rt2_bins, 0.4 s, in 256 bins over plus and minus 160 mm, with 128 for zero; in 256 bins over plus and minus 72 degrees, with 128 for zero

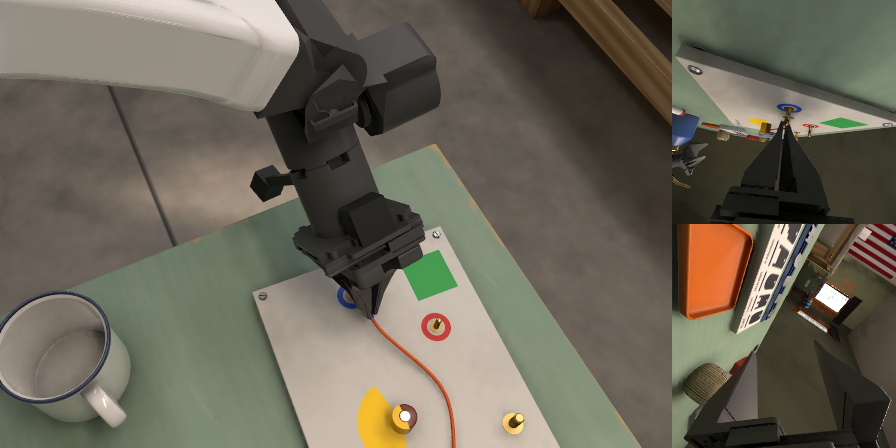R 269 -299 928, 95 3 -30, 21 68 70, 75. L 447 281 833, 18 -70 -69, 97 26 -1, 4. Camera 349 83 1365, 16 46 -87, 96 -29 2

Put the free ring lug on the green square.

0 128 128 128 128 128 128 0 128 128 145 128 128 128 255
